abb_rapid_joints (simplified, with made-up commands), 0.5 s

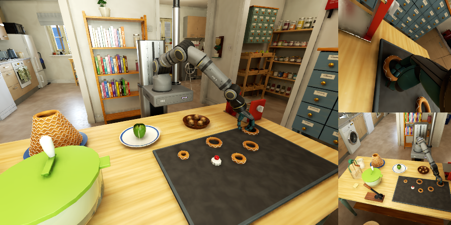R joints -4 61 29 78 -16 20 -28, 541 272 25, -5 -8 -100, 57 82 -10, 21, tips 12 22 105, 18 56 105, 3 56 105. Torso joints 581. Base. Camera 1023 -360 433, -84 36 -41, 39 92 -1
MoveAbsJ [-3.9,61.3,29.3,78.0,-15.9,19.6,-28.0], v10, fine, tool0;
g_MoveTo 21.1;
Set_thumb [12.3,22.4,104.6];
Set_index [17.9,55.8,104.7];
Set_middle [3.1,56.5,104.8];
Set_torso [581.5];
Set_base [0.0,0.0,0.0];

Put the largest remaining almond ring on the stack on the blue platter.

MoveAbsJ [-4.0,61.4,29.2,78.0,-15.9,19.6,-27.9], v10, fine, tool0;
g_MoveTo 0.0;
Set_thumb [12.3,31.1,104.7];
Set_index [17.9,47.2,105.8];
Set_middle [3.1,48.1,105.5];
Set_base [0.0,-0.3,0.0];
